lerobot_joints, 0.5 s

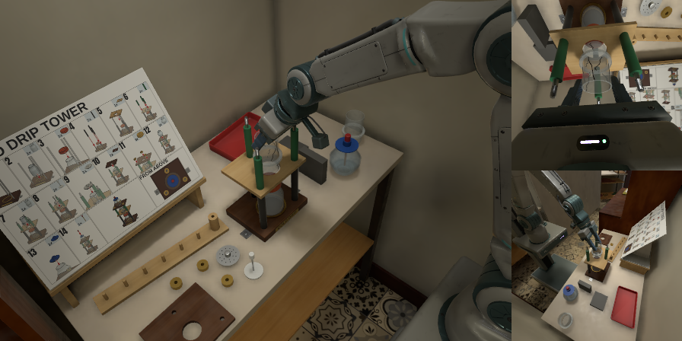R joints -8 12 -9 115 10 21 -12, 596 5 256, 53 3 -85, -5 100 0, 53. Torso joints 434. Camera 88 473 844, 54 -46 -70, -69 -72 -7
{"j1.pos": -8.1, "j2.pos": 12.2, "j3.pos": -9.3, "j4.pos": 115.1, "j5.pos": 10.4, "j6.pos": 21.3, "j7.pos": -11.7, "grip.pos": 48, "t1.pos": 433.6}

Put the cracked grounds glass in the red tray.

{"j1.pos": -9.6, "j2.pos": 5.7, "j3.pos": -11.3, "j4.pos": 103.5, "j5.pos": 5.3, "j6.pos": 39.3, "j7.pos": -7.0, "grip.pos": 45, "t1.pos": 433.6}
